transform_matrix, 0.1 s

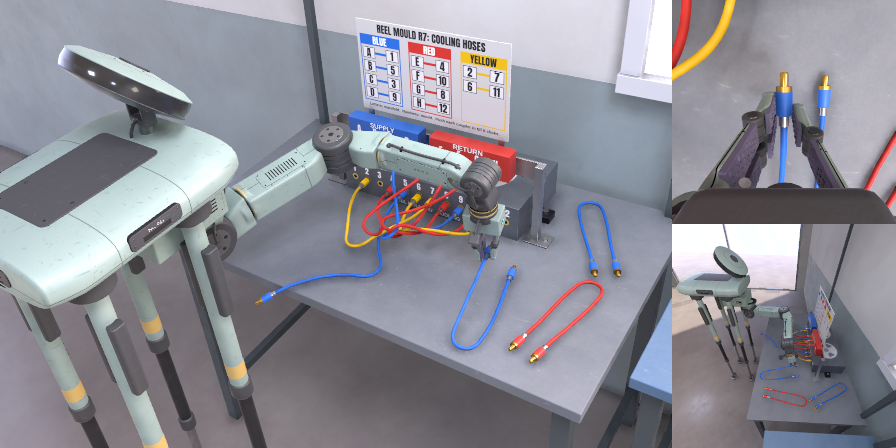R 637 -487 73, 21 3 -98, 18 -98 1, 16. Base. Camera -596 -1094 1210, 61 52 -60, 59 -80 -11
matrix: 0.961 0.179 0.211 0.637 0.176 -0.984 0.033 -0.487 0.214 0.006 -0.977 0.073; gripper: 0.016
base: 0.000 0.000 0.000

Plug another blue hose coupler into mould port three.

matrix: 0.961 0.179 0.211 0.637 0.175 -0.984 0.035 -0.487 0.214 0.003 -0.977 0.091; gripper: 0.000
